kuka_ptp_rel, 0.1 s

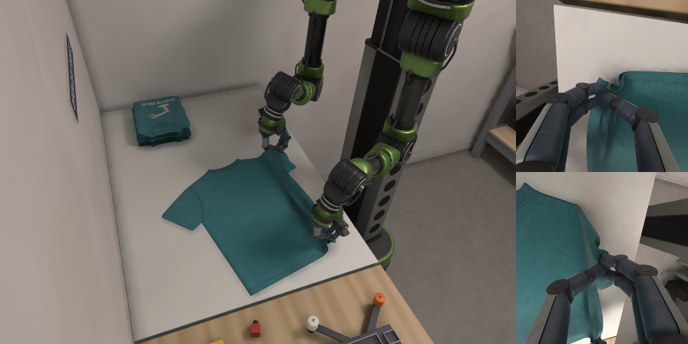R joints -38 -1 127 -15 -105 -149, 352 -17 911, -26 0 -97, -97 0 26, 0, tips 0 -2 141, 12 7 145, -12 5 144. L joints 21 -8 122 11 -92 158, 384 326 849, -26 0 -96, 96 -9 -26, 0, tips 0 3 141, 12 -7 144, -12 -7 144. Torso joints 612. Base. Camera 953 839 1791, -38 -62 -69, -86 50 2

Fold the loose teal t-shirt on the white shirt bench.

R: PTP_REL {A1 1.18, A2 1.78, A3 -1.75, A4 0.85, A5 -0.69, A6 -0.84}
L: PTP_REL {A1 -0.51, A2 1.10, A3 -0.87, A4 -0.59, A5 -1.30, A6 0.51}
